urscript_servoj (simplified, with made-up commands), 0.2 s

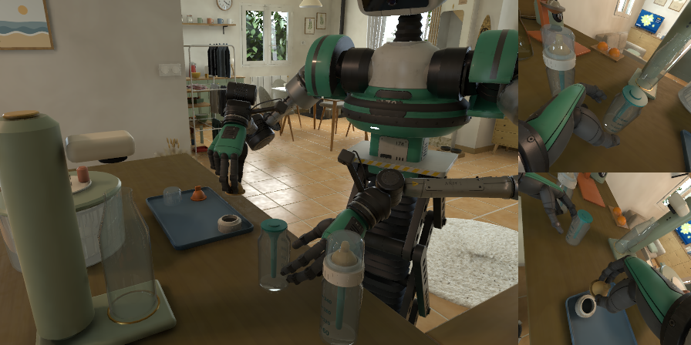R joints 12 45 -5 128 47 -86 12, 427 -230 131, 0 -1 -100, 93 36 -1, 26, tips 15 25 124, 23 66 125, 6 66 125, -9 41 57, -22 41 52. L joints 54 40 -80 108 7 -48 133, 518 -13 63, 28 -73 -62, -92 -39 4, 79, tips 15 1 124, 24 -93 126, 6 -94 125, -10 -40 66, -21 -39 59. Torso joints 364. Base. Camera 1021 283 429, -76 -57 -32, -60 80 -1
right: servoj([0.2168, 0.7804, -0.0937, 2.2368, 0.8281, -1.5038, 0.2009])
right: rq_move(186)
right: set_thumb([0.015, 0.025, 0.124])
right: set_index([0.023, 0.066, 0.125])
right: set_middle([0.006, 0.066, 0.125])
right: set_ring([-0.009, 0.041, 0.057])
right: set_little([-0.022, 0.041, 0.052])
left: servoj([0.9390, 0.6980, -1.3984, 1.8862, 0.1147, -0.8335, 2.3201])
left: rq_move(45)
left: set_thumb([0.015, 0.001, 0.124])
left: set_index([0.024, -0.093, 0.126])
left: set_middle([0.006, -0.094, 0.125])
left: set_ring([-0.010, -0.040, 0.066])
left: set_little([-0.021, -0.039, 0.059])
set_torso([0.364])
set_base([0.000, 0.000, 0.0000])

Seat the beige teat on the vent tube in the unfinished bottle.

right: servoj([0.4761, 0.6636, -0.3015, 2.1571, 0.7337, -1.6083, 0.3091])
right: rq_move(227)
right: set_thumb([0.016, 0.036, 0.121])
right: set_index([0.023, 0.061, 0.124])
right: set_middle([0.006, 0.063, 0.123])
right: set_ring([-0.011, 0.042, 0.056])
right: set_little([-0.022, 0.042, 0.051])
left: servoj([0.9299, 0.6314, -1.4007, 1.8200, 0.0863, -0.8309, 2.3287])
left: set_thumb([0.015, 0.000, 0.124])
left: set_middle([0.006, -0.093, 0.125])
set_base([0.000, 0.000, 0.0002])
